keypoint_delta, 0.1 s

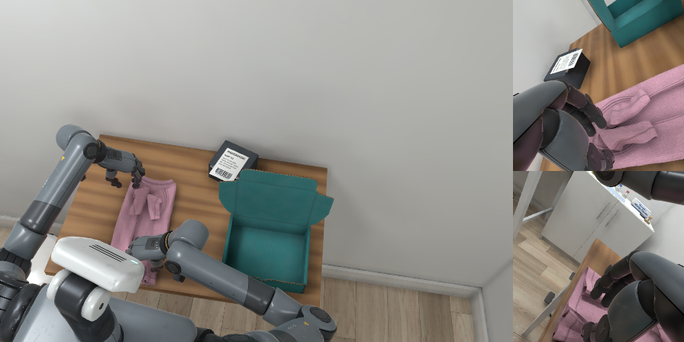R -203 1269 592, -13 99 3, -98 -13 16, 30, tips 17 24 123, 26 70 125, 6 70 124, -15 70 121. L -282 1227 829, 0 100 -1, -98 0 -21, 27, tips 17 -27 123, 26 -70 125, 6 -70 124, -15 -70 121. Base. Camera 1323, 6 81 59, 100 -8 0

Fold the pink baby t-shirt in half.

R500490504506500499498500505t500499500i500500500m500500500r500500500 L498500509497500493503501505t500503501i500500500m500500501r500500500 B500500500
